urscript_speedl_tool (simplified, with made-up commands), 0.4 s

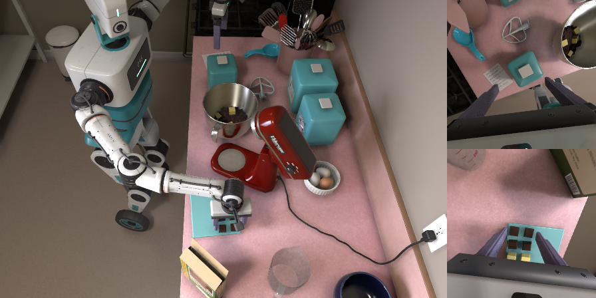R 55 1148 467, -1 100 0, -100 -1 -9, 80. L 17 918 1213, 0 100 0, -21 0 -98, 128. Base. Camera 1186, 3 82 57, 100 -3 0

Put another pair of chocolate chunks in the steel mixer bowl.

right: speedl(in_tool([0.001, 0.000, 0.033, 0.00, 0.00, 0.00]), a=5)
right: rq_move(96)
left: speedl(in_tool([0.000, 0.000, 0.000, 0.00, 0.00, 0.00]), a=5)
left: rq_move(0)
set_base([0.000, 0.000, 0.000])
